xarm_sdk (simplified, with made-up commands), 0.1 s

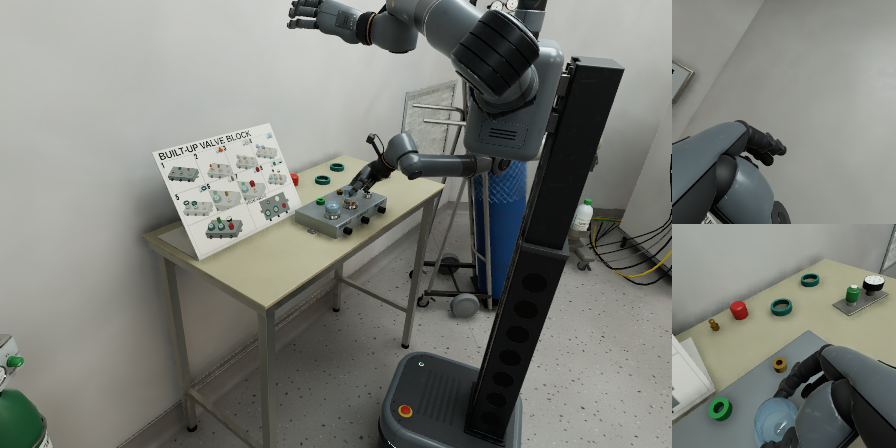R 451 -33 945, 48 47 -74, 36 -88 -31, 25, tips 17 15 124, 26 69 125, 6 45 64, -14 43 56. L 494 165 1439, 74 -64 -21, -67 -67 -33, 96, tips 17 13 122, 29 -106 123, 6 -107 125, -18 -107 121. Base. Camera 31 1163 1493, 32 -82 -47, -92 -39 5
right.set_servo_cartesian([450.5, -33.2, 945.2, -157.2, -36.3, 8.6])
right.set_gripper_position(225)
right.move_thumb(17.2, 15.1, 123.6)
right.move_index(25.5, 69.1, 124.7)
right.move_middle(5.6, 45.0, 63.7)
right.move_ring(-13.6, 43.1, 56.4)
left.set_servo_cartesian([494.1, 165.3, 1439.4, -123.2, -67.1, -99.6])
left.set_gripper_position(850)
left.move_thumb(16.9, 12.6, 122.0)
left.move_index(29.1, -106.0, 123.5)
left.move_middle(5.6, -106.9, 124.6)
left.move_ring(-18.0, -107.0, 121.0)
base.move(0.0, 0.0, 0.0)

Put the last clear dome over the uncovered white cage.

right.set_servo_cartesian([449.6, -32.1, 942.9, -161.1, -36.8, 10.9])
right.set_gripper_position(87)
right.move_thumb(19.8, 30.2, 121.5)
right.move_index(24.6, 55.4, 121.0)
right.move_middle(5.6, 45.1, 63.7)
right.move_ring(-13.5, 43.2, 56.4)
left.set_servo_cartesian([494.1, 165.4, 1439.4, -123.2, -67.2, -99.7])
